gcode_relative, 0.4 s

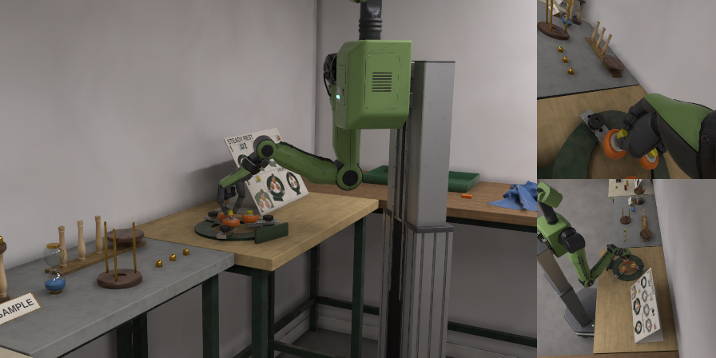R 416 -193 76, 0 0 -100, 99 -14 0, 5, tips 17 37 123, 25 63 126, 6 53 124, -10 43 56. Base. Camera 667 1727 537, -19 -97 -18, -98 19 1

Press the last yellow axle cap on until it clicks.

G91 G1 X0.0 Y0.0 Z2.5 A0.0 B0.0 C0.0 S0.0
M100 (thumb) -0.5 -1.7 0.8
M100 (index) 0.0 0.8 0.8
M100 (middle) 0.1 0.7 1.2
